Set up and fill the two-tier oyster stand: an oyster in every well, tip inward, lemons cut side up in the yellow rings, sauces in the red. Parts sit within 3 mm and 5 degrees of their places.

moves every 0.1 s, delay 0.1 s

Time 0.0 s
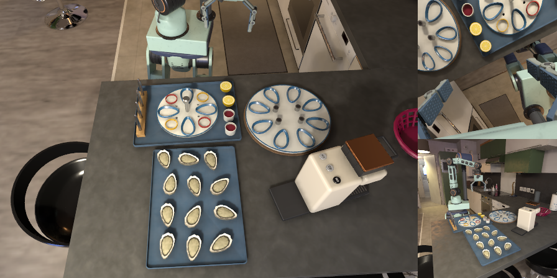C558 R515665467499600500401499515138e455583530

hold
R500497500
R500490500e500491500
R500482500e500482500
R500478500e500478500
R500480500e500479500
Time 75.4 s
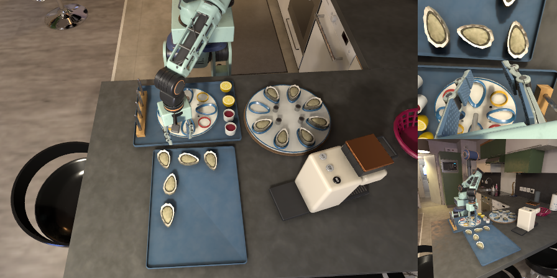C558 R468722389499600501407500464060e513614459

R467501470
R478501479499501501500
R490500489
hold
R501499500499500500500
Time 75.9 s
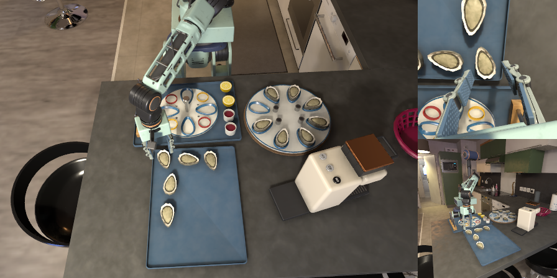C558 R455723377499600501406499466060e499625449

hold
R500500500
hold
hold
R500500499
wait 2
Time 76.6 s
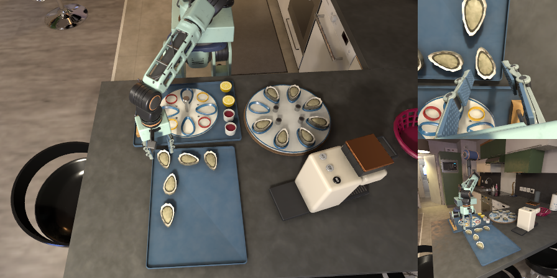C558 R455723377499600500406499466060e499625449

hold
R501511504
R502521506501500499500
R503525505
R501522502
R500514501
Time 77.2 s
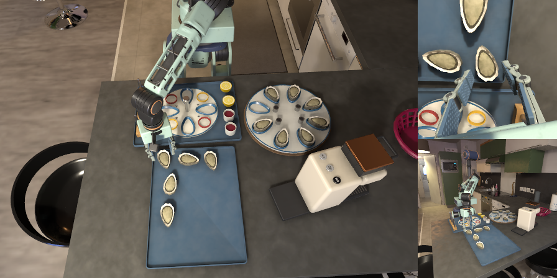C558 R455729379500600501406500466060e499627448

R499507500
hold
hold
R500500500500500500480
hold
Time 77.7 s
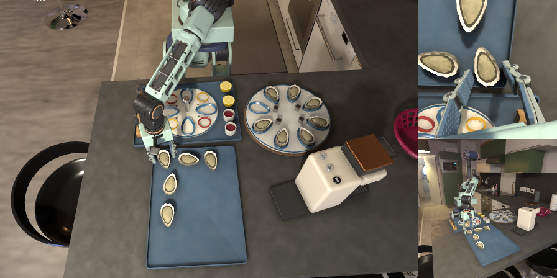C558 R455734379500600501406500466060e499629447

hold
hold
hold
hold
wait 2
R501487500e505497502
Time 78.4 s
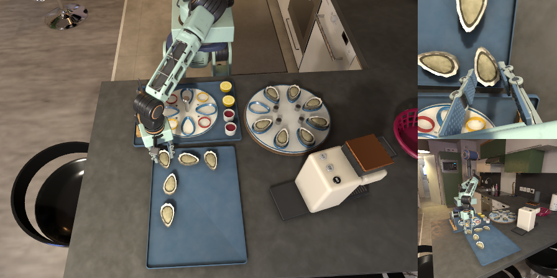C558 R455734379500600501406500466043e499629447

R504474502500499500500e507488506
R515466510500496500500
R529467519500492500500
R542476526500488501500
R551488532501486501500
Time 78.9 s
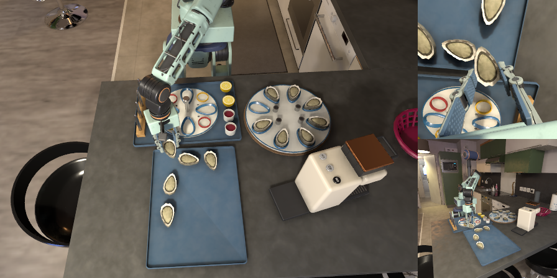C558 R464720384500600500409500458043e505619454

R554497534501485500500e533476531
R556500535501485499500
R556501536501485499500
R555501536501485500500
R555501536501485500500e522484533
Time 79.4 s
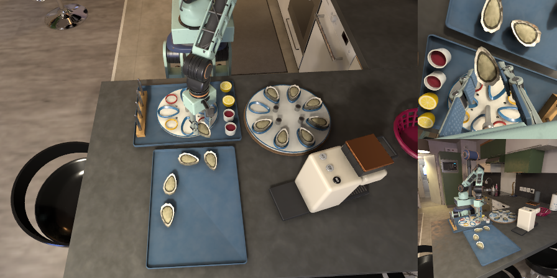C558 R491719401500600500423500436043e521604472

R555501535501485500500e520487532
R556501535501485500500e516488532
R555501535501485499500e514489531
R554501535501485499500
R554502535501485500500
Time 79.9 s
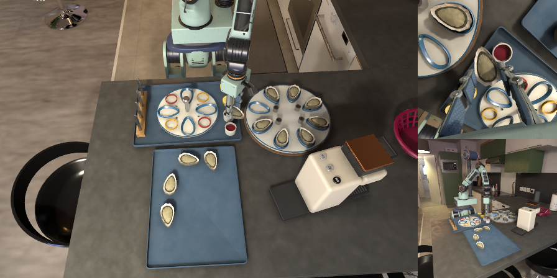C558 R523719422500600500446500416043e531596490

R550505532501486500500
R544507528501488499500e511500519
R530512520501492499500
R518514512500495499500
R508510504
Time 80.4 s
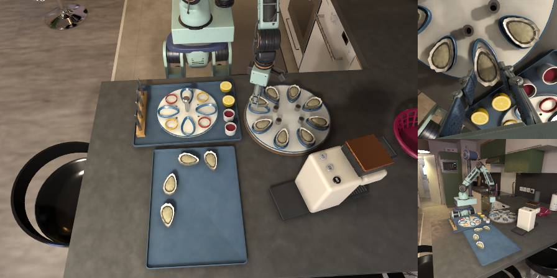C558 R545724437499600501465501406043e537595502

R502503501
R499500500500500500500
hold
hold
R500505498500499501500
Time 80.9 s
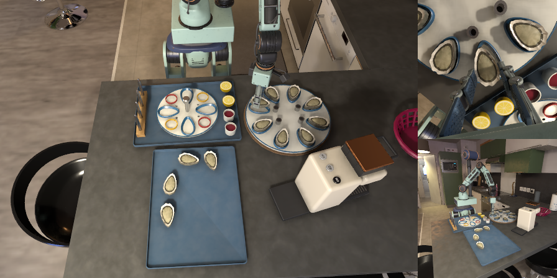C558 R547725437500600501467501406043e538596502

R500510497
R500513497
R499512499
R499507500
R500502500
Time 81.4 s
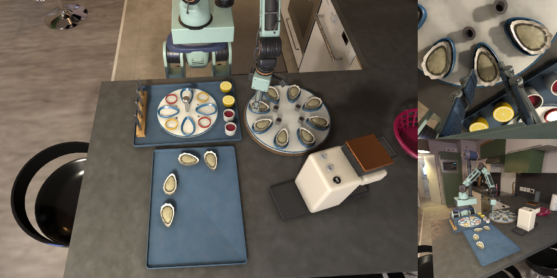C558 R546731437499600501468501405044e540599499

hold
hold
R500501500500500500512
hold
hold
hold
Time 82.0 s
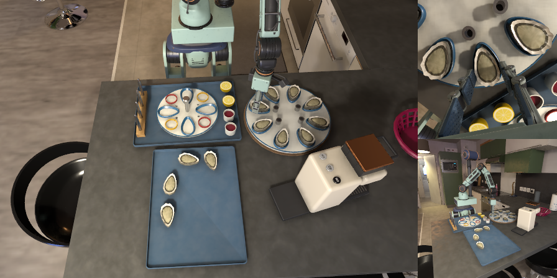C558 R546731437499600501468501405055e540599499

hold
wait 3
R499488500
R495477498500499500480
R479472495500497500500
R462473490500496500500e479483501
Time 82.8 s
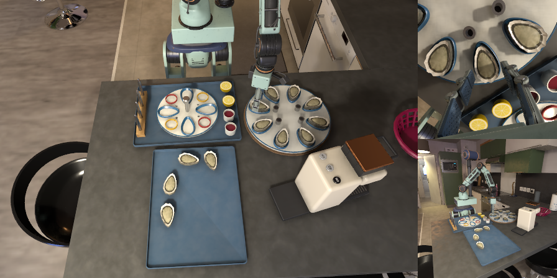C558 R546726436499600501468501405055e538596500

R449477486500495500500e476485495
R443484485500494500500e474488490
R440488484500493501500
R439489484500493501500
R439489484500493500500
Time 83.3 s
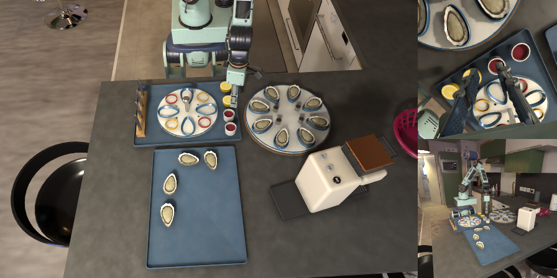C558 R519715429499600501478500402036e524589497

R439489484500493500500e477497484
R438489484500494501500e479500484
R440490484499494501500e478501483
R440489484499493501500e477502482
R439489484500493501500e477504481
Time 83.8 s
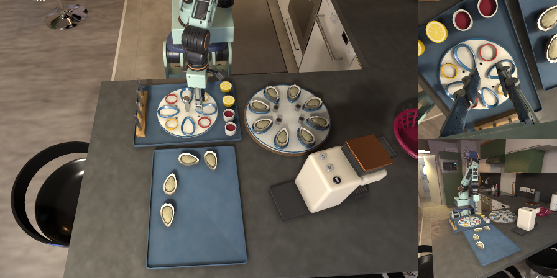C558 R490710422500600501489501401036e510587488

R439489484500493501500e476506480
R439489484499493501500e475508480
R439489484499494500500e473509479
R441491485500494500500e472511479
R444494485500494501500e472513479
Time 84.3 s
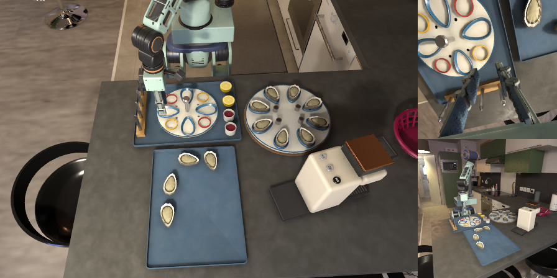C558 R453703412500600501503501400036e496591477

R450498487499494501500e474514481
R464504491499496501500
R478508494
R491507496499499500500
hold
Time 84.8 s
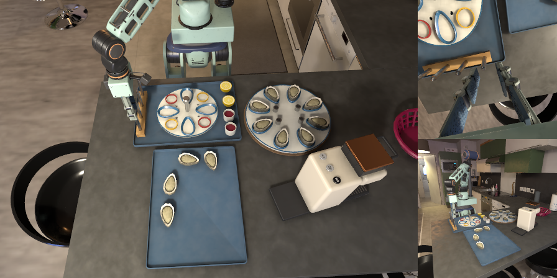C558 R431703406500600501512501401036e484598467

R500500501500500501500
hold
hold
R500506505500501500500
R501513509
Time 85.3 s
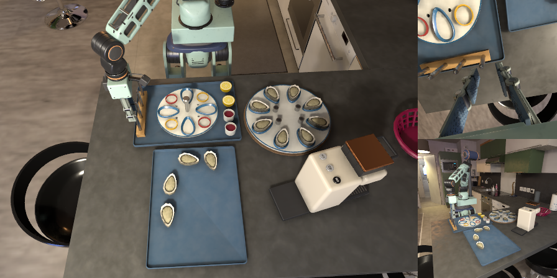C558 R430704406499600501512501401036e484598467

R502521508500501499500
R501525504
R500524502
R500518500
R500511500
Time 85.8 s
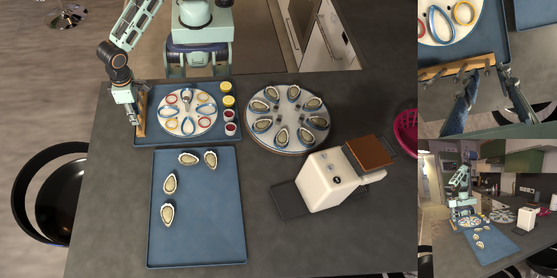C558 R430714409500600501511501401036e483600465

R499506500
hold
hold
R501500500500500500464
hold
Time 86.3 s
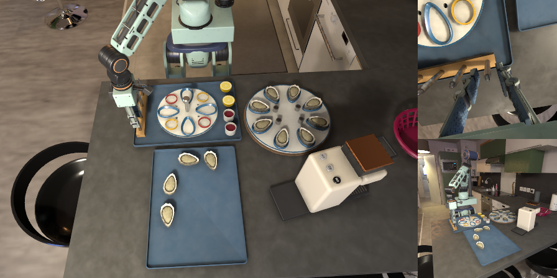C558 R430718409500600501511501401036e482601463

hold
hold
hold
hold
hold
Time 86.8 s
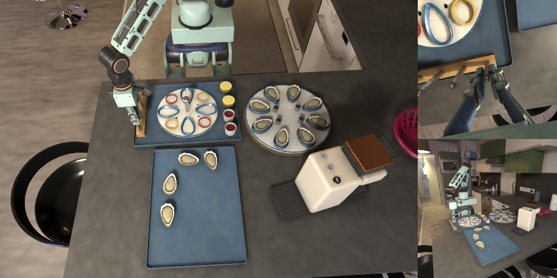C558 R430718409500600501511501401011e482601463

hold
R500487500e505497503
R503475500
R517468501
R533470503
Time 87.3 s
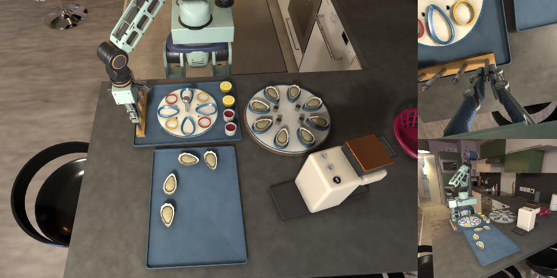C558 R431712409500600500511500401011e484600465

R550479504
R560490504e530486521
R564497504e531490519
R565499504e528492518
R566500505e526493518
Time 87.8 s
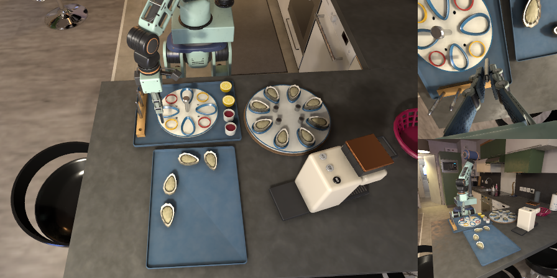C558 R454703411499600500511500401011e497591477

R566500505e524495517
R566500505e522497516
R566500504e522499514
R565500504501499499500e522501512
R566500504e522502511
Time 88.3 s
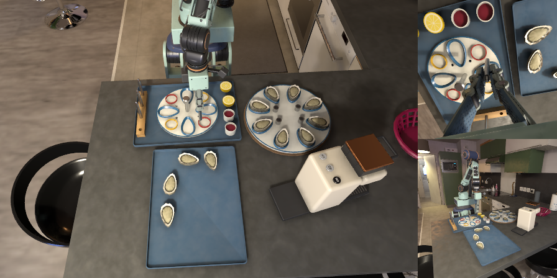C558 R493703414499600500511500401011e511588487

R566500505e522504511
R565500505e522505510
R565500505e523507508
R566500504e523509507
R564500504e523512505
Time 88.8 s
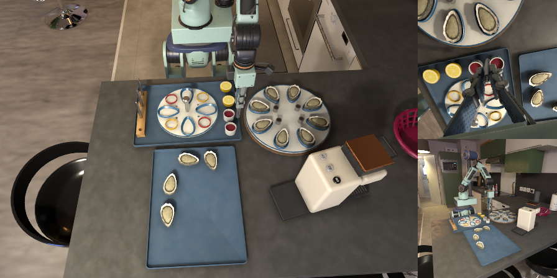C558 R525703416499600501512501401011e524591493

R563501505e523514504
R559504504e523515502
R551508503e521516500
R536513502e516514498
R520515502e510510497
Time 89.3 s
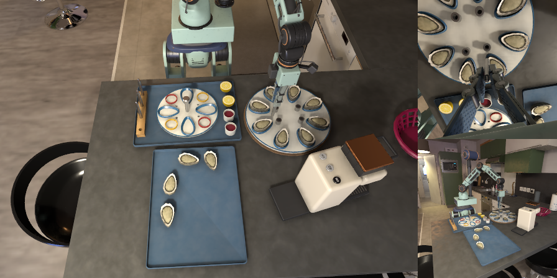C558 R558704418499600501512501401011e537599494

R507510500e504504498
Re501501499
hold
hold
R499500498
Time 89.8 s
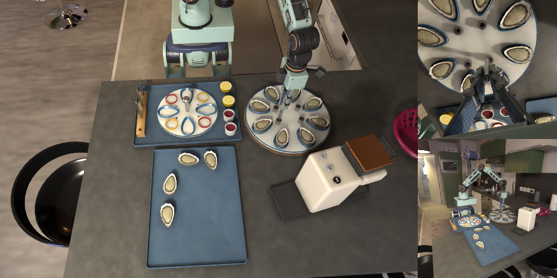C558 R566709419500600501512501401011e540602493

R498501496
R498503496
R499504498
R500505500
R500505500
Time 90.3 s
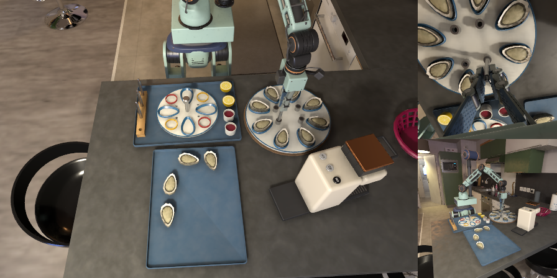C558 R565710417500600501512501401011e540602492

R500503500
hold
hold
R500504500
R500508500
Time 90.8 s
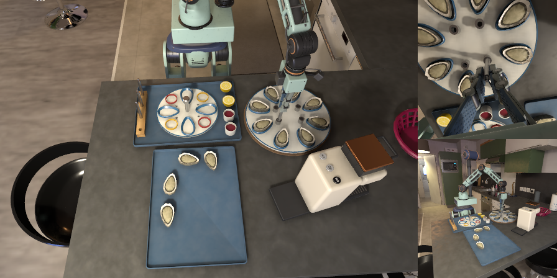C558 R565712417500600501512501401011e540603492

R500510500
R500508500
R499505500
hold
hold
